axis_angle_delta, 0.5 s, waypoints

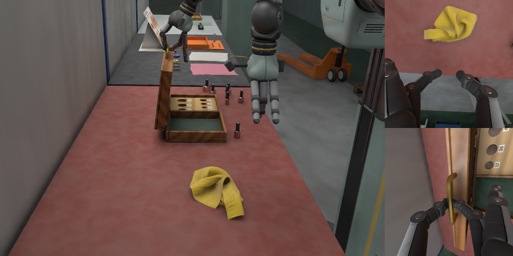R 706 -125 301, 47 0 -88, -88 0 -47, 0, tips 0 -5 143, 23 85 143, 0 4 146, -23 85 143. L 450 419 258, 0 0 -100, 0 -100 0, 28, tips 0 24 145, 23 -101 131, 0 -22 147, -23 -101 131. Base. Camera 653 1370 611, -3 -92 -40, -100 2 2

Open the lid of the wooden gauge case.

right position: 7.6 0.2 -0.4; rotation: -0.02 -1.00 0.04 2.2; thumb: 0.0 0.7 -0.3; index: 0.0 0.5 -0.3; middle: 0.0 -1.4 -0.7; ring: 0.0 0.5 -0.3
left position: 0.0 0.0 0.0; gripper: 2.8; thumb: 0.0 0.0 0.0; index: 0.0 -0.2 -0.2; middle: 0.0 0.0 0.0; ring: 0.0 -0.2 -0.2
base: 0.0 0.0 0.0
